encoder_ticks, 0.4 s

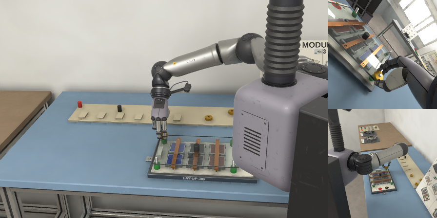R joints 95 29 65 71 143 76 76, 488 -52 54, -2 3 -100, -64 77 4, 17, tips 8 24 104, 20 54 105, 5 54 104, -8 36 46. Torso joints 793. Base. Camera -361 642 694, 69 -57 -45, -65 -75 -5
3132,2380,2790,2852,3672,2914,2918,17,8,24,104,20,54,105,5,54,104,-8,36,46,793,0,0,2048

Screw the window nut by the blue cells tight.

3132,2383,2789,2857,3673,2909,2924,19,9,22,104,20,55,105,5,56,104,-8,35,47,793,0,0,2048
